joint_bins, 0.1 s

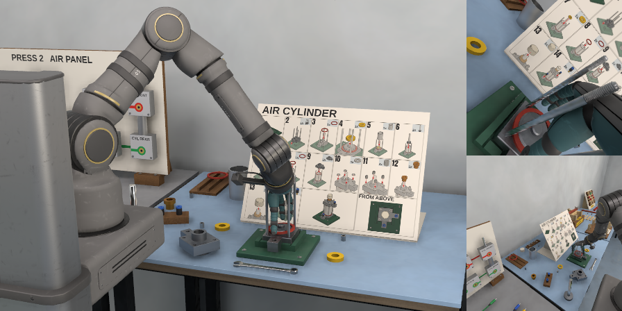R joints 24 41 -34 115 94 47 -127, 377 -281 857, 0 0 -100, 100 2 0, 76, tips 13 -7 104, 18 81 106, 3 81 105. Torso joints 582. Base. Camera -976 -688 1414, 90 34 -27, 35 -94 -2

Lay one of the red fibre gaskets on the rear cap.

128 128 128 128 128 128 128 234 128 128 128 128 128 128 128 128 128 128 128 128 128
